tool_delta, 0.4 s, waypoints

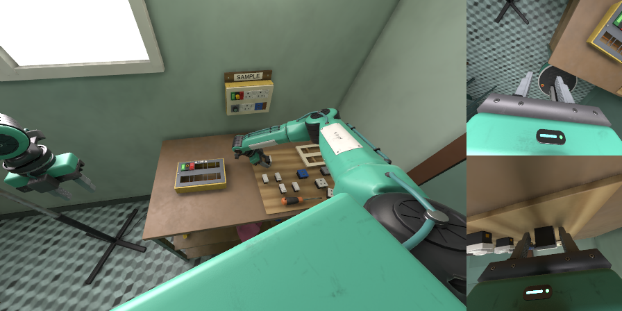R 187 684 556, 74 67 4, -5 0 100, 60. L -433 397 211, 0 100 -1, 92 1 40, 48. Base. Head -24 49. Camera 713, 0 75 66, 100 0 0

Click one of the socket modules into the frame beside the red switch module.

R491500502500550500500 L500500500 B500500500 E501500
